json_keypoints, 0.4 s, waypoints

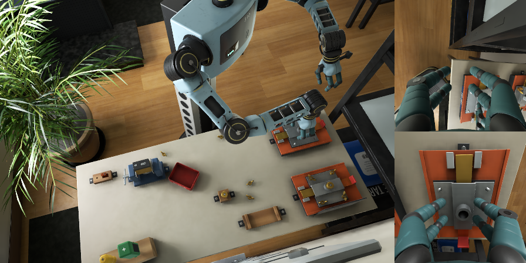R 446 34 73, 4 2 -100, -80 60 -2, 48, tips 19 -33 130, 19 32 131, -19 32 131, -19 -32 131. L 430 249 152, 28 0 -96, 83 -51 24, 33, tips 19 25 131, 19 -24 131, -19 -24 131, -19 24 131. Base. Camera 483 -593 1138, -32 30 -90, 78 63 -7
{"right": {"points": [441.6, 32.1, 193.3, 473.7, 14.0, 74.1, 419.0, 54.7, 72.7], "thumb": [18.6, -32.8, 130.3], "index": [18.6, 31.5, 130.9], "middle": [-18.6, 31.6, 131.0], "ring": [-18.6, -32.3, 130.9]}, "left": {"points": [397.2, 249.1, 266.9, 452.0, 235.1, 157.8, 408.5, 262.1, 145.2], "thumb": [18.6, 24.6, 131.2], "index": [18.6, -24.4, 130.9], "middle": [-18.6, -24.4, 131.2], "ring": [-18.6, 24.1, 131.2]}, "base": [0.0, 0.0, 0.000]}

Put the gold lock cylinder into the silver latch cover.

{"right": {"points": [376.4, -144.9, 236.5, 437.0, -158.3, 127.3, 377.6, -116.5, 114.2], "thumb": [18.6, -34.7, 131.3], "index": [18.6, 34.7, 131.0], "middle": [-18.6, 34.7, 131.0], "ring": [-18.6, -34.9, 130.9]}, "left": {"points": [397.0, 248.1, 267.1, 451.9, 234.2, 158.1, 408.1, 261.3, 145.5], "thumb": [18.6, 24.8, 131.2], "index": [18.6, -24.7, 131.0], "middle": [-18.6, -24.2, 131.3], "ring": [-18.6, 24.5, 131.3]}}
